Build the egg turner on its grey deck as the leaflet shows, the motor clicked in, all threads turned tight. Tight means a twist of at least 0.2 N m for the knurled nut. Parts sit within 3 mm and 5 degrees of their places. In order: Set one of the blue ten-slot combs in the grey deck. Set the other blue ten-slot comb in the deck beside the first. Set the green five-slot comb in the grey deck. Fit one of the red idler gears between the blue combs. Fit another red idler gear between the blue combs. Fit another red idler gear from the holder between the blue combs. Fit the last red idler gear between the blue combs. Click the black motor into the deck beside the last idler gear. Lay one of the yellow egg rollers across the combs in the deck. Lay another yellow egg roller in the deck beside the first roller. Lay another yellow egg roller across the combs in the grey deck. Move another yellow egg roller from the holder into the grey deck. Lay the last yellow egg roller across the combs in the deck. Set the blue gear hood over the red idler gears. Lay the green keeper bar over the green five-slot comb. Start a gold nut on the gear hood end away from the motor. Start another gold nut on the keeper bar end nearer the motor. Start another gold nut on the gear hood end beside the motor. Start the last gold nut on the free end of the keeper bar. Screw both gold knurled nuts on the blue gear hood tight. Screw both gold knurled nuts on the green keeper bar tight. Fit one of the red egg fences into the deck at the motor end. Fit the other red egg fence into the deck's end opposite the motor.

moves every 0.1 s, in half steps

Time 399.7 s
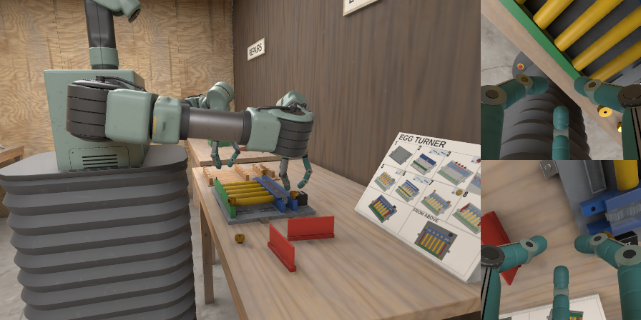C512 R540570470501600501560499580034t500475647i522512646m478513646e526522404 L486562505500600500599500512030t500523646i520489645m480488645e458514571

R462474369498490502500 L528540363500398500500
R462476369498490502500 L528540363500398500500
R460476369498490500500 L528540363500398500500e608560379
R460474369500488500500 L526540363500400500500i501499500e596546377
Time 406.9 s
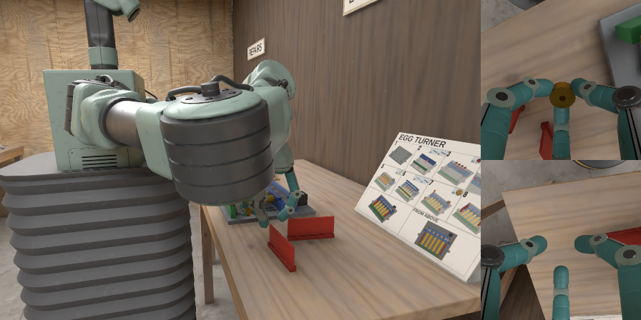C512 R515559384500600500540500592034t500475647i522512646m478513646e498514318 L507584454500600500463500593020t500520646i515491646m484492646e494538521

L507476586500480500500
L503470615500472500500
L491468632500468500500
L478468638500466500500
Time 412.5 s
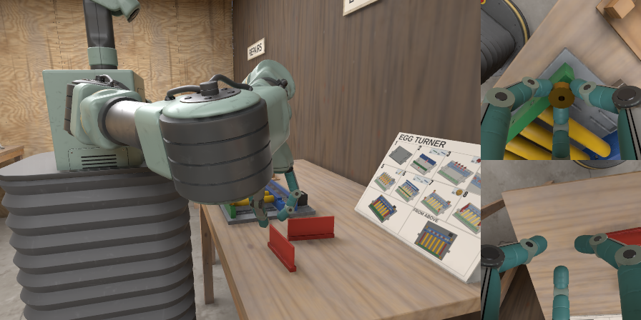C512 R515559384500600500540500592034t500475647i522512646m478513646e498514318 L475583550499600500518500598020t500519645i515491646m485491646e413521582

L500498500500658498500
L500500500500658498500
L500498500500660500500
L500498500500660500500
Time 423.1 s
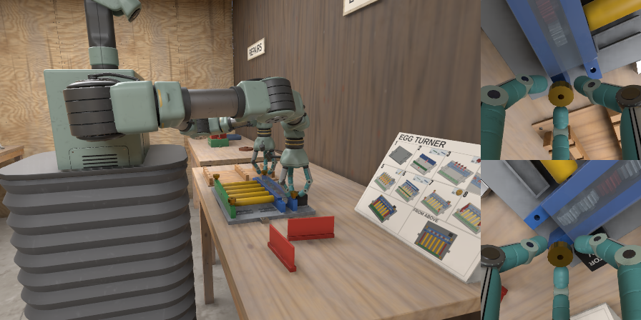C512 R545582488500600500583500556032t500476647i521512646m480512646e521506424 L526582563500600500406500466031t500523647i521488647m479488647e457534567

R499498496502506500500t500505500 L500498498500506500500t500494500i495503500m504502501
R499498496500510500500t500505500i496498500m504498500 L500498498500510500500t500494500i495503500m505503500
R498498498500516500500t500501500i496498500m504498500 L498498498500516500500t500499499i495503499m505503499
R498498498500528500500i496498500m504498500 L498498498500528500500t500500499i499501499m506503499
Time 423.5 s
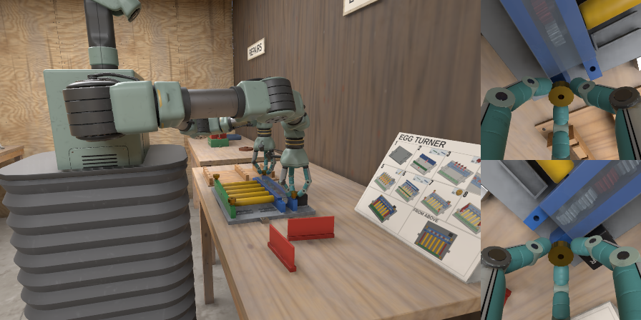C512 R545582488500600500586500551025t500479647i518510647m483510647e521506424 L526582563500600500404500472023t500520647i517490648m483490647e457534567

R498498498500566498500t500505498i496498498m504497498 L498498498500566500500t500494497i494504497m505503497
R498500498500608500500t500512495i490494494m511493494 L498498498500606500500t500487495i487508493m512507493e498470511
R497498496500638500500t500517492i483490490m518488489 L497498496500638498500t500481492i480512488m519510489e499456514
R498498498500652500500t500517492i482490489m519487488 L498498498500652498500t500482492i479513487m521511488
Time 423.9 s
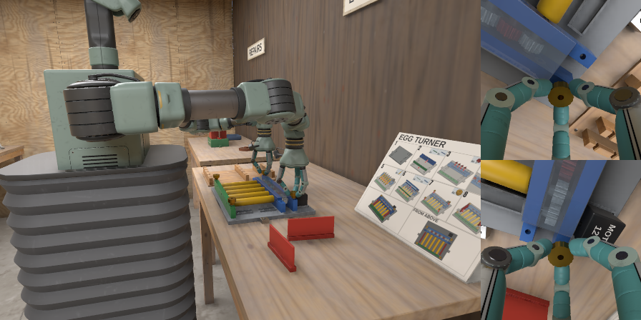C512 R545582488500600500600500497021t500482646i516509646m485510646e521507424 L526583563500600500404500528020t500518646i515490647m484491646e456530569

R498498498500656500500 L500496498500656498500i479514487
R498498498500658500500e502514498 L500496498500658500500i480514487
R498498498500658498500m518486488 L500496498500658500500
R498496498500658498500 L500496498500658500500
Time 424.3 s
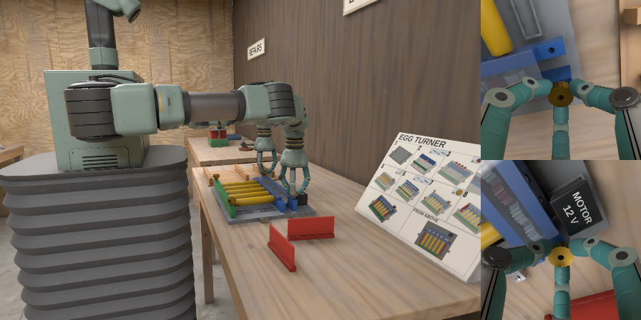C512 R545583488500600500562500421020t500482646i516509645m485510646e521509424 L526583563500600499460500592020t500518646i516490647m484491646e456525570

R500496498500658498500 L500496498500658500500
R500496498500660500500 L500496498500658500500
R500498498502660500500e502522498 L500496498500658500500
R498498498500660500500 L498496498500658500500
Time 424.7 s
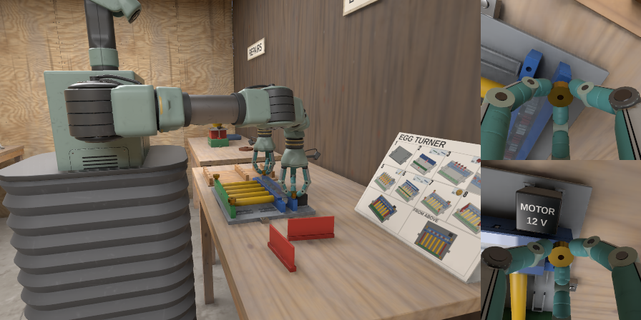C512 R545583488500600500478500402020t500482646i516509646m485510646e521511423 L526583563499600500545501589020t500518646i516490647m484491646e457520571

R498498498500658498500 L498496498500658498500
R498496498500658500500 L498498498500658498500
R498496498500658500500i482491490m517485488 L498496498500658500500
R500498498500658500500 L497496496500658500500
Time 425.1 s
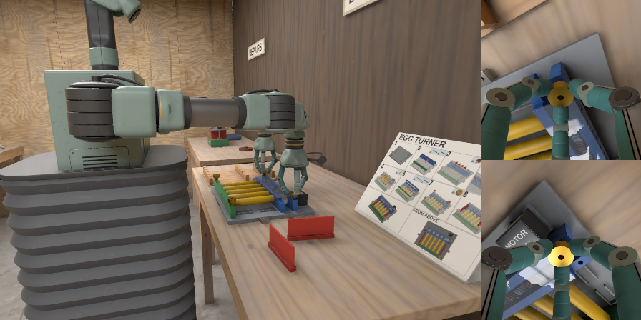C512 R545583488499600500411499455020t500482646i516509646m485510646e521514423 L526583563500600500598500522020t500518646i515490647m484491646e457517571

R498498498500658500500 L497496496500658500500
R498498498500658498500 L498498498500658500500i480515487
R498496498500658498500e497524496 L498496498500658500500
R498496498500658500500 L500496498500658500500
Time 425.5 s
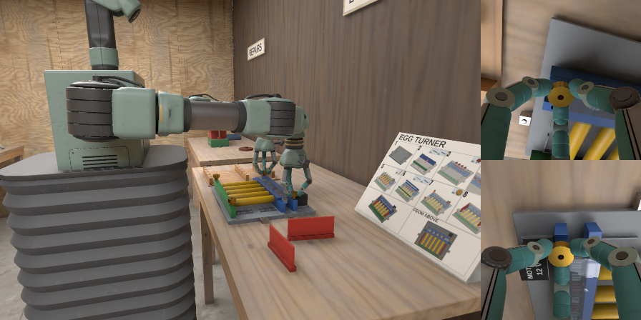C512 R545583488500600500404500529020t500482646i516509646m485510646e521516422 L526583563500600500585500448020t500518647i516491647m484491646e457513571

R500498498500658500500 L498496498500658500500
R500498498500658500500 L498498498500658500500
R498498498500658500500 L498498498500658500500
R498496498500658500500 L500498498500658500500
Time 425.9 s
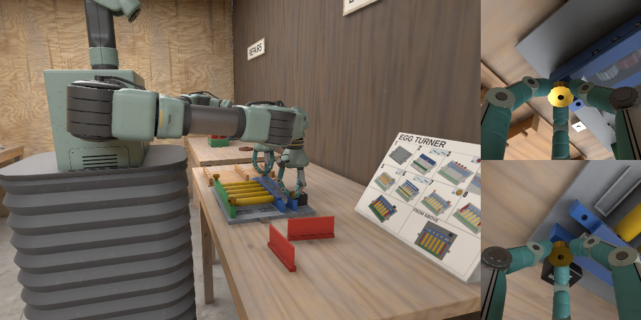C512 R545583488500600500472500596020t500482646i516509646m485510646e521520422 L526583563500600500503500400020t500518647i516491647m484491646e457510571

R498496498500658500500 L500496498500658500500
R498498498500650500500 L500496498500650500500
R498498498500610500500m516485488 L498496498500610500500
R498496498502562500500 L498496498500564500500
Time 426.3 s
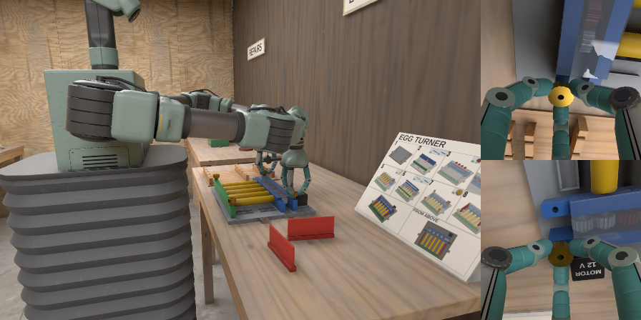C512 R545583488500600500546500589020t500482646i516509646m484509646e520524422 L526583563500600500434500425020t500518647i516491647m484491646e458508571

hold
hold
R500496498500502500500
hold
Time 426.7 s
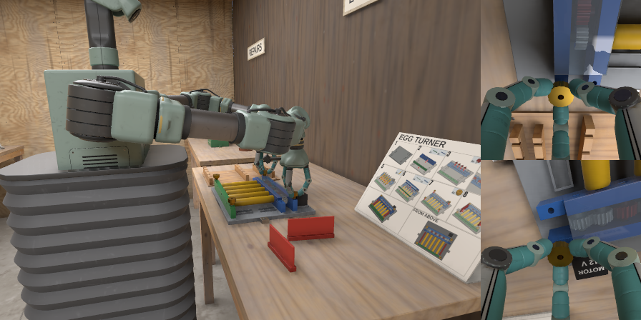C512 R545583488500600500551500586020t500482646i515509645m484509646e520524422 L526583563500600500429500430020t500518647i516491647m484491646e458508571

hold
hold
Rt500508497i491495496m509493495 L500496498500498500500t500491496i490508494m511505495
R497496496500496498500t500501500i499500500m501500500 L500496498500496500500t500499500i499500500m501500500
R497498496500490498500t500499500i501501500m499501500 L500496498500490500500t500502500i501499500m499499500
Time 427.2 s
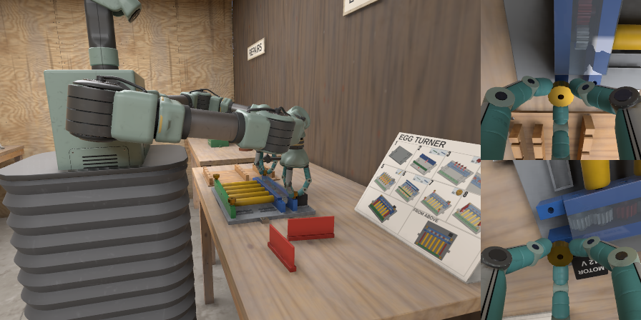C512 R545583488500600500551500586022t500481647i516509646m484509646e520524422 L526583563500600500430500429021t500519647i517491647m484490647e458508571

R497498496500476500500t500498500i502502500m498501500 L499498496502476500500t500502500i502499500m498499500
R500498498500436500500t500496499i503502499m497501499 L499498496502438500500t500503499i503498499m497498499
R500498498500396500500e500492500 L497498496502398500500t500505499i504497499m495498499
R500498498502364500500m498501500 L497498496500366500500m496498500
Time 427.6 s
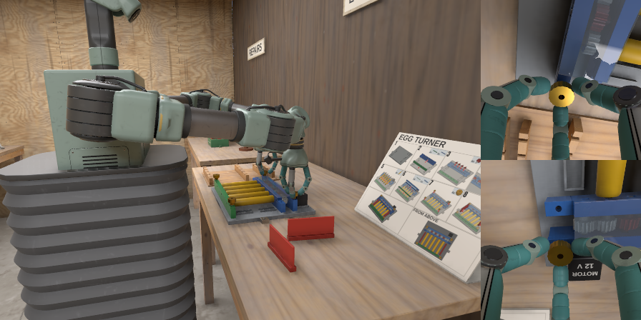C512 R545582488500600500525500597029t500477646i519511645m481511646e521523422 L527582563500600500452500412029t500523647i519489646m481489646e458508571

R497498496500350500500t500498500i502501500 L498498498500352500500
R497498496500344500500i502501501m498501501 L498498498500346498500
R497498496500344500500 L498498498500346500500t500499500
R497498496500344500500 L498498498502346500500t500499500
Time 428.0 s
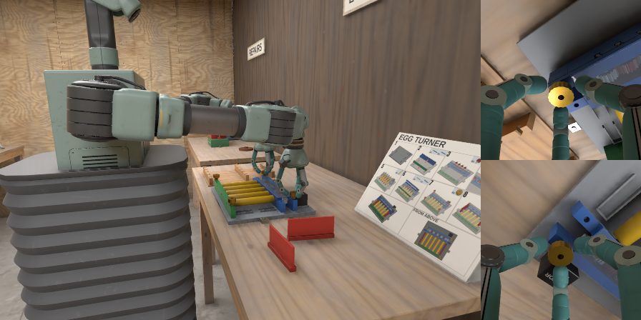C512 R545583488500600500444500583033t500475646i521512646m479512647e521519422 L526583563500600500532500405034t500526646i522487646m479488647e457511571

R500498498500344500500m499501500 L498496498500346500500
R500498498500342500500 L500498498502346500500
R500498498500342500500i501500500 L498498498500346500500
R498498498500344500500 L500498498500346500500
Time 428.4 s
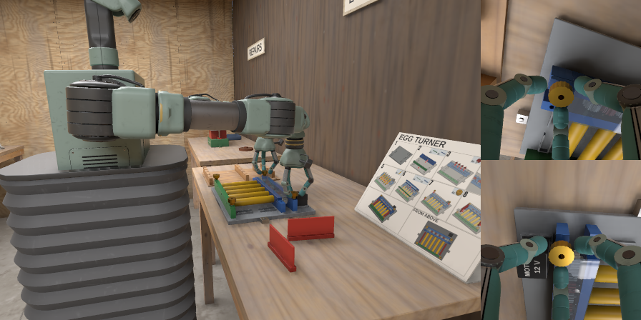C512 R545583488500600500400500510034t500475646i521513646m478512647e521516423 L526583563500600500593500463034t500525646i522487646m479488647e457514571

R498498498500344500500 L497498496500344500500
R497498496500344500500 L497498496500344500500
R497498496500342500500 L497498496502344500500
R497498496500342500500 L500498498502346500500e501528496
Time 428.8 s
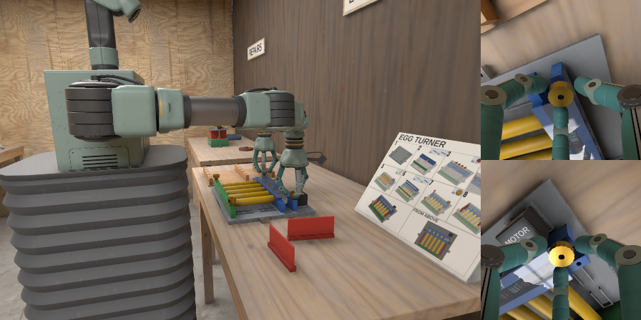C512 R545583488500600500428500430034t500475646i522513646m478513647e521512423 L526583563500600500589500546034t500525646i522487646m479488647e457517571

R498498498500344500500e498494502 L500498498500346500500
R500498498500344500500 L500498498500346500500
R500498498500344500500 L498498498500346500500
R497496496500342500500 L497496496500346500500
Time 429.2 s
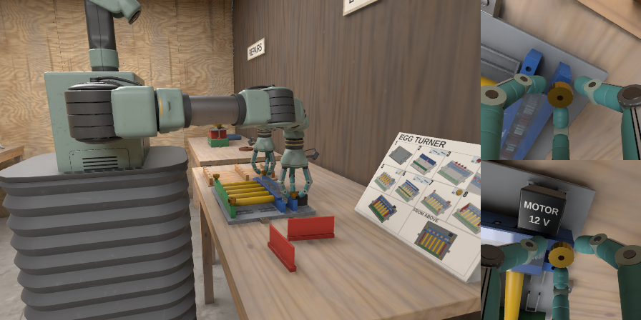C512 R545583488500600500496500400034t500475646i522513646m478513647e521511423 L526583563500600500533500594034t500525646i522487646m479488647e456522571

R497496496500342500500 L497496496500346500500
R497498496500342500500 L497498496500346500500
R499498496500344500500 L500498498500346500500
R500500498500344500500 L500498498500346500500
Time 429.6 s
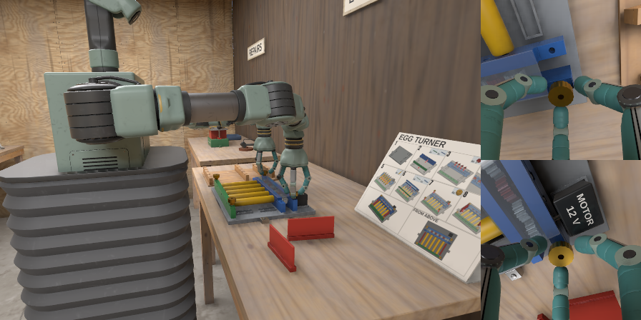C512 R545582488501600500581499442034t500475646i522513646m478513647e521508424 L526583563500600499441501581034t500525646i522487646m479488647e456525570

R500498498500344500500 L500498498500346500500
R500498498500344500500 L497498496500346500500
R497498496500352500500 L497498496500354500500
R497498496500392500500 L497498496500392500500
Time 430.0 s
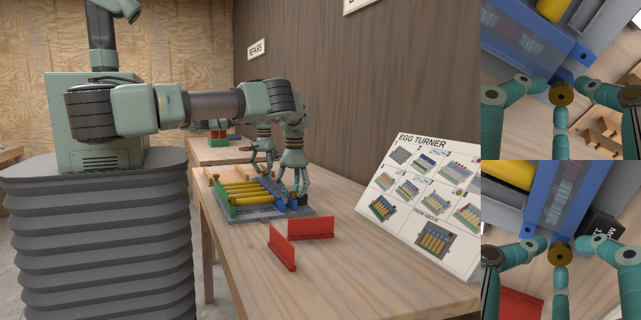C512 R545582488501600500597499524034t500475646i522513646m478513647e521506424 L526583563500600500400501509034t500525646i522487646m479488647e456530569

R497498496500438500500
hold
hold
hold
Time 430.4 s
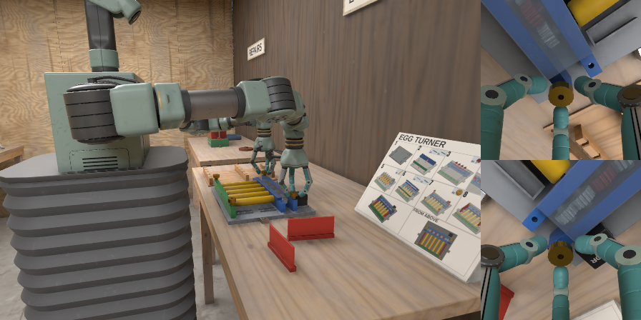C512 R545582488500600500587499549034t500475646i522513646m478513647e521506424 L526583563500600500402500483034t500525646i522487646m479488647e456531569

hold
Rt500505500i496498500m504498500 Lt500496500i497502500m504502500
R498498498500504500500 L500498498500502500500
R498498498500506500500t500505500m504498500 L500498498500506500500t500496500m504503500
R498498498500508500500t500505500i496498500m504497500 L500498498500508500500t500496500i497502500m504503500
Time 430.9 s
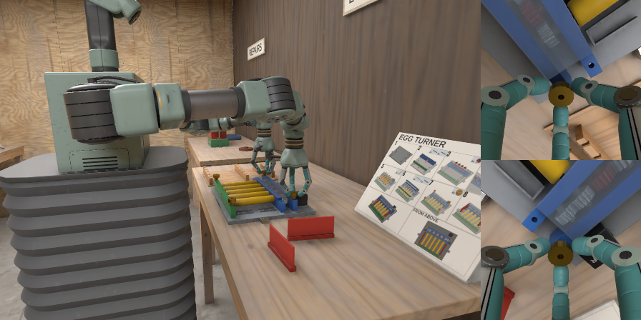C512 R545582488500600500588500548026t500479647i519511646m481511647e521506424 L526583563500600500401500484027t500521646i519489646m482489647e456531569

R500498498500516500500t500501500i496498500m504497500 L498496498500516500500t500496500i497502500m504503500
R500500498500528500500t500499500i496498500m504497500 L498496498500528500500t500501500i497502501m501500500
R500500498500568500500t500504499i497498499m504498499 L498498498500568500500i497502501
R498500498500608500500t500511495i490494494m510494494 L500498498500608500500t500495498i496503498m507503497
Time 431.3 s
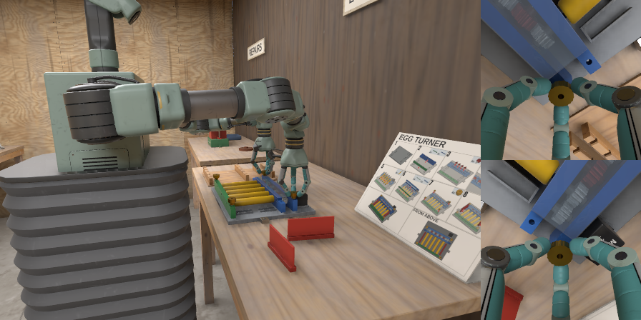C512 R545582488500600500594500534023t500479647i517509647m484510647e521506424 L526583563500600499400500499025t500521647i517490647m482490647e456530569

R497500496500638500500t500517492i483491490m517489489 L498498498500638500500t500488496i489507494m514508493
R497498496502652500500t500518491i481490488m519487487 L498498498500652500500t500486495i485509491m517510491
R498498498502656500500 L498498498500656500500t500488495i487508492m515508492
R498498498500658500500i482490489 L500496498500658498500t500487494i485510491m517509490
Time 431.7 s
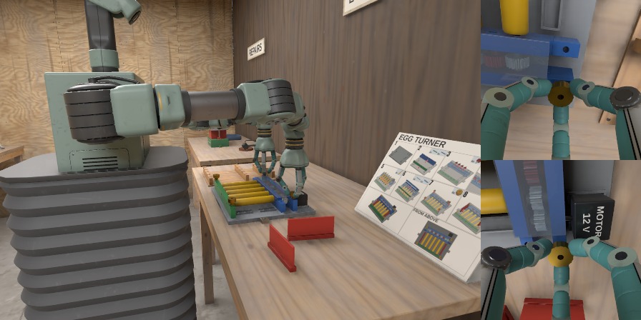C512 R545583488500600500590500457020t500482646i516509646m485510646e521507424 L526583563500600499429500571021t500518646i516490646m484491646e456526570

R498498498500658500500 L500496498500658498500t500486493i484511490m519510489
R498496498500658500500 L498496498500658498500t500484492i482512488m521511487
R498498498500658498500 L498496498500658500500m520511488
R498498498500658500500e500516500 L498496498500658500500
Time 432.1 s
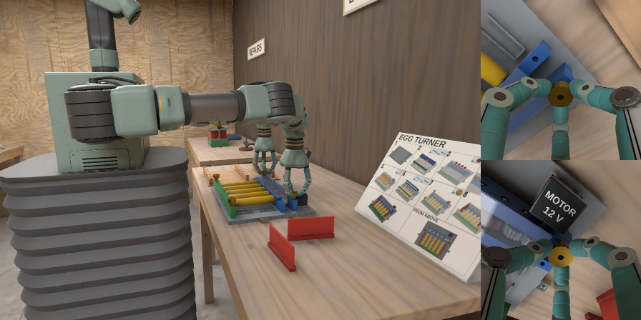C512 R545583488500600500524500403020t500482646i515509646m485510646e521509424 L526583563500600499510501600020t500518646i516490646m485491646e456522571

R498498498500658500500 L498496498500658500500i482512489
R498498498500658500500 L498496498500658500500
R498496498500658500500m518486488 L498496498500658500500
R498496498500658498500 L498496498500658500500
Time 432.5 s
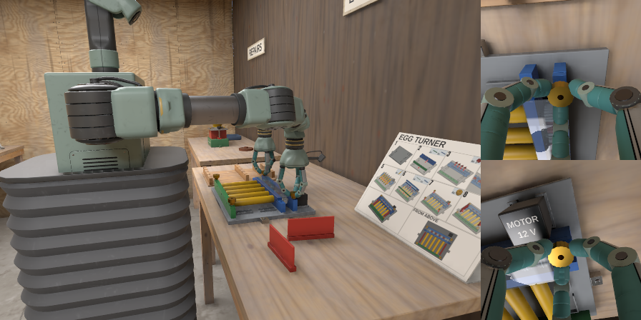C512 R545583488500600500441499419020t500482646i516509646m485510646e521511423 L526583563499600500583501556020t500518646i516490646m485491646e457518571

R498498498500658498500e500520500 L498496498500658498500
R498498498500658500500 L498496498500658498500
R498498498500660500500 L498496498500658500500
R498498498500660500500 L500496498500658500500
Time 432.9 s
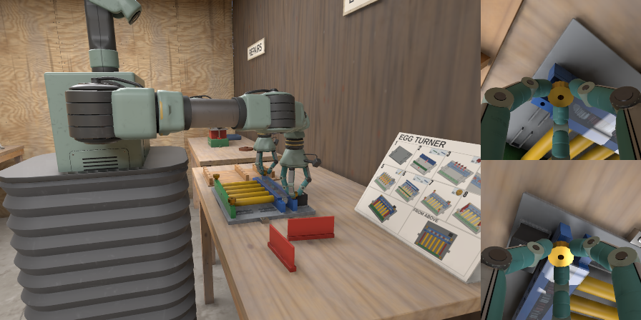C512 R545583488500600500400500494020t500482646i516509646m485510646e522514423 L526583563500600500596500472020t500518646i515490646m485491646e457514571

R498498498500658500500 L500496498500658500500
R500496498500658500500m517486489 L500496498500658500500
R500496498500658500500 L500496498500658498500
R498498498500658500500 L500496498500658500500m521511487
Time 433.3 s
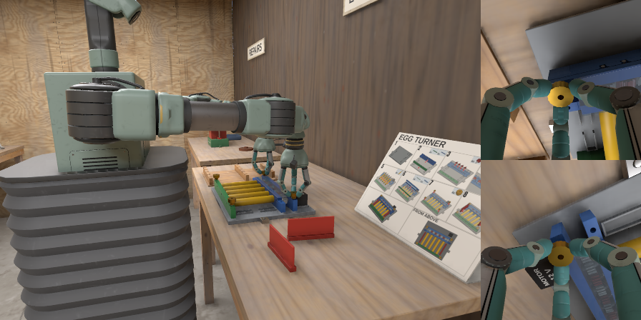C512 R545583488500600500432500573020t500482646i516509646m485509646e521516422 L526583563500600500540500408020t500518646i515490646m485491646e457512571

R498498498500658500500 L500496498500660500500
R498498498500658500500e496530501 L500496498500660500500
R500498498500658500500 L500496498500658498500
R500498498500650500500 L500496498500650498500
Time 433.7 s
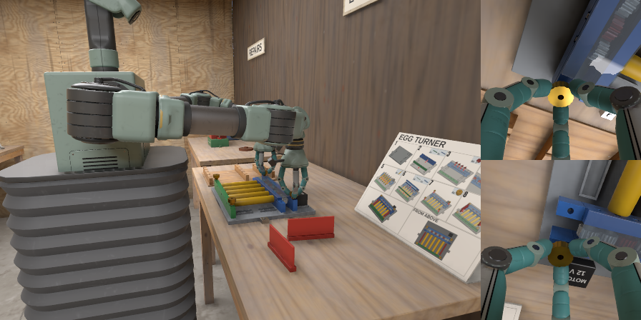C512 R545583488500600500502500600020t500482646i516509646m484509646e521520422 L526583563500600500464500407020t500518646i515490646m485491646e458509571

R500498498500610500500 L500496498500610500500
L500496498500562500500
R498496498500526500500 Lt500487494i486510492m519509490
Lt500488494i488508493m517507491
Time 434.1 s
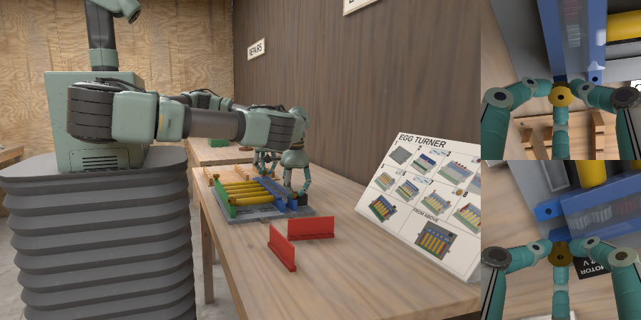C512 R545583488499600500558500582020t500482646i515509646m484509646e521523422 L526583563500600500419500442020t500518646i516490646m485491646e458508571

Lt500486493i486509492m518508490
Lt500484492i483510490m520510488
Rt500516492m517485488 Li482510490m521511488
hold
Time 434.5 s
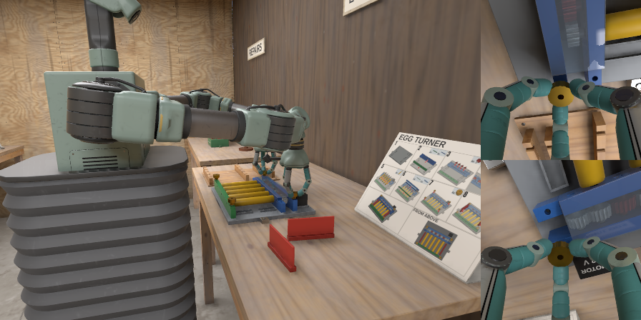C512 R545583488500600500559500581020t500482646i515509646m484509646e521523422 L526583563500600500418500443020t500518646i516490646m485491646e458508571

hold
hold
hold
R498496498502498500500t500509496i491494495m509493495 Lt500492497i491505496m511505495
R498496498502496500500t500501500i500499500m501500500 L499496496500496500500t500501500i499500500m501500500
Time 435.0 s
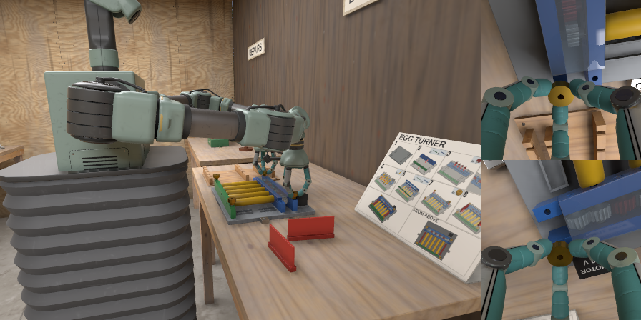C512 R545583488500600500558500581021t500481646i515509645m484508646e521523422 L526583563500600500418500443020t500519646i516490646m485491646e458508571

R497496496500490500500t500499500i501501500m499501500 L499496496500490500500t500502500i501499500m499499500
R499496496500476500500t500498500i503501500m498501500 L499498496500476500500t500502500i502499500m498499500
R499496496500440500500t500497499i503502499m497501499 L497498496500436500500t500503499i503498499m497498499
R500498498500400500500t500497500i503502500 L497498496502394500500t500503500i503498500
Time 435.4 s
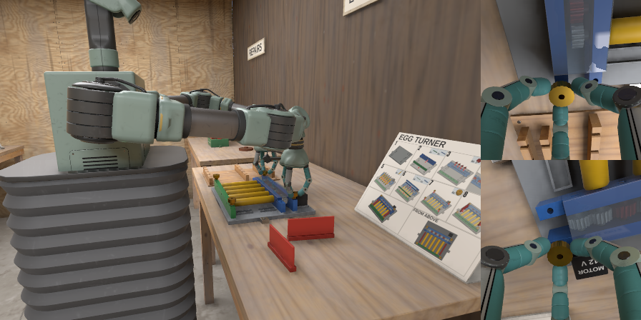C512 R545583488500600500548500588026t500478647i517510646m481510646e521522422 L527583563500600500426500433026t500522646i518489646m482489647e458508571

R497498496500370500500t500497500i502501500m498501500 L497498496502362500500
R498498498500356500500i502501501m498502500 L498498498502348500500t500501500
R497498496502352500500i502501501 L498498498500342500500t500501500i501500500m498499500
R500498498502350500500i502501501 L498498498500340500500i501500500
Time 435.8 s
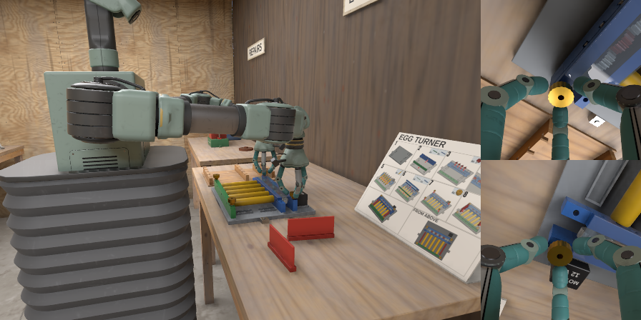C512 R545583488500600500475500597032t500476647i520512646m479511646e521518422 L526583563500600501496501400031t500524646i520488646m481488646e458510571

R499498496502350500500m500501501 L498498498500340500500
R497498496500350500500 L498498498500340500500m498500500
R497498496500350500500i501500500 L498498498500340500500i501500500
R498498498500350500500 L498498498502340500500
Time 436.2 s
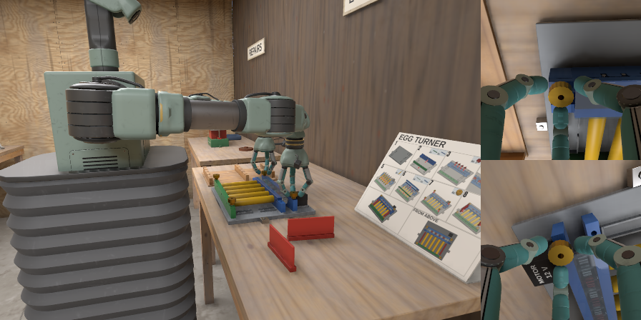C512 R545582488499600500411500546033t500475647i521512646m478512647e522515422 L526583563500600500575500434033t500524646i521488646m479488646e457513571

R498498498500350500500 L499498496502340500500
R500498498500350500500 L499496496502342500500
R498498498500350500500 L499498496500342500500e498526498
R498498498500350500500 L498496498500342500500
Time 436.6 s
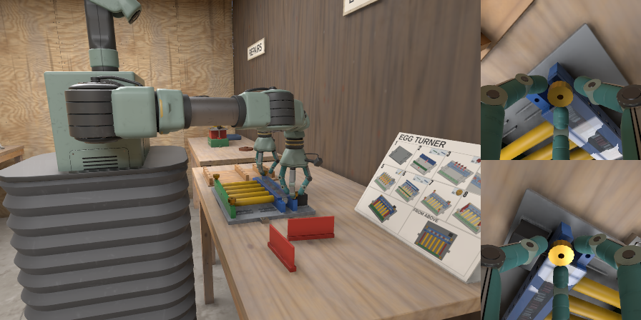C512 R545583488499600499406499465033t500475647i522512646m479512647e521512423 L526583563500600500599500517033t500525646i522488646m478488646e457515571

R497498496502350500500 L498498498500340500500
R499496496502350500500 L498496498500340500500
R499498496500350500500 L499498496500340500500
R500498498500350500500 L499498496500340500500
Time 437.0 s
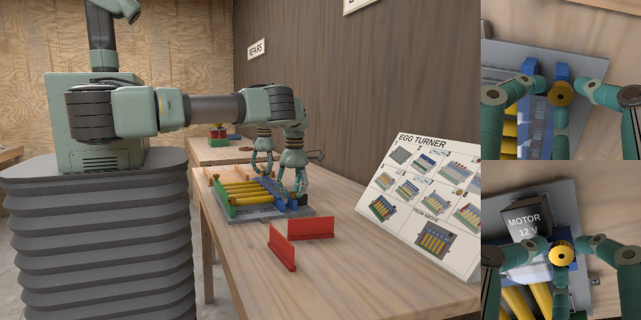C512 R545582488500600500463500407033t500475647i522512646m479512647e521510423 L526583563500600499549501587034t500525646i522488646m478488646e457520571

R498498498500350500500 L499498496500340500500
R498498498500350500500 L498498498500342500500
R497498496500350500500 L497498496500342500500
R497498496500350500500 L498498498500342500500
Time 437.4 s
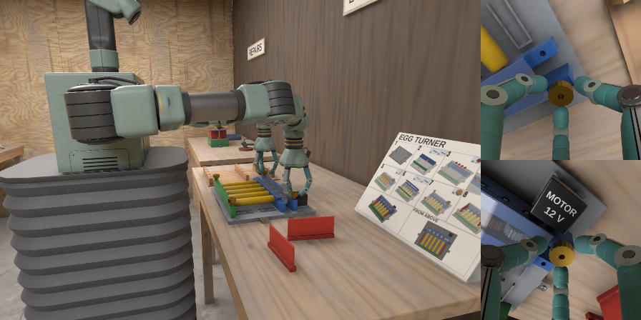C512 R545583488500600499544499410033t500475647i522512646m479512647e521508424 L526583563500600499464501593034t500525646i522488646m478488646e456523571

R499498496500350500500 L500498498500340500500
R500498498500350500500 L500498498500340500500
R500498498500350502500 L499498496500340502500
R498498498500350502500 L497498496500348500500e506534489
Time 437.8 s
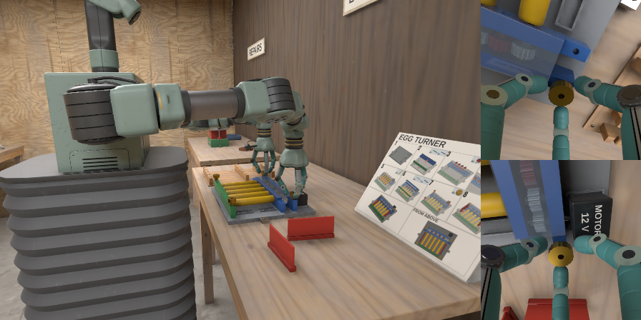C512 R545583488500600500596499472033t500475647i522512646m479512647e521506425 L526583563501600499405501531034t500525646i522488646m478488646e456528570

R497498496500350500500e500500502 L497498496500390500500
R497498496500356500500 L498498498500438500500
R497498496500396500500
R500498498500440500500
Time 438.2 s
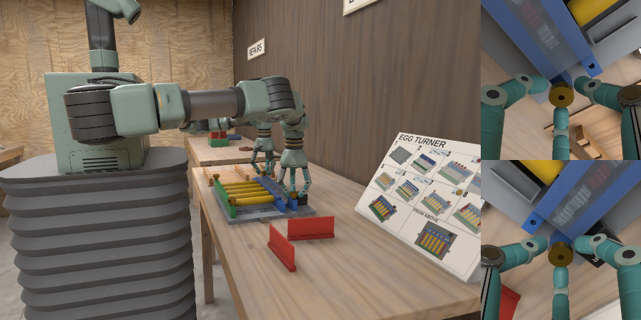C512 R545583488500600500588500548033t500475647i522512646m479512647e521506424 L526583563500600499401500483034t500525646i522488646m478488646e456531569

hold
hold
R497498496
hold
hold
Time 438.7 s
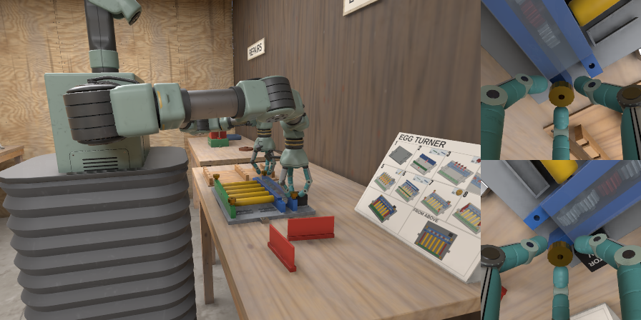C512 R545583488500600500582500557033t500475647i522512646m479512647e521506425 L526583563500600499402500482034t500525646i522488646m478488646e456531569

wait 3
R499500496
hold
hold
R498498498500502500500t500505500i496498500m505497500 Lt500496500i496502500m503502500
R498498498500504500500 L497498496500502500500
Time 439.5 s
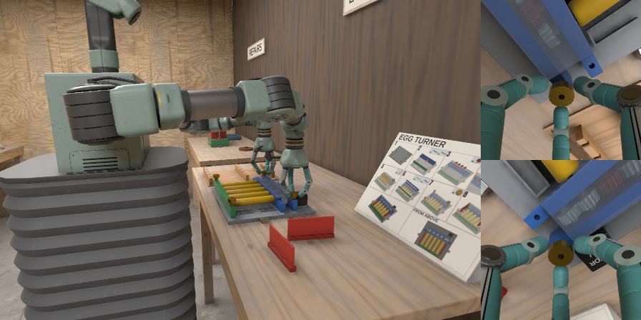C512 R545583488500600500583500556030t500478647i520512646m480511647e521506424 L526583563500600499402500483031t500523646i520489646m479488646e456531569

R498498498500506500500t500505500i496498500m505497500 L497498496500506500500t500496500i496502500m503502500
R498498498502508500500t500505500i496498500m505497499 L498498498502510500500t500496500i496502500m504502500
R498498498502514500500t500500499i496498500m501499499 L500498498502516500500t500496500i496502500
R498498498502528500500t500500499i496497500 L500498498500528500500t500501500i496502500m504502500
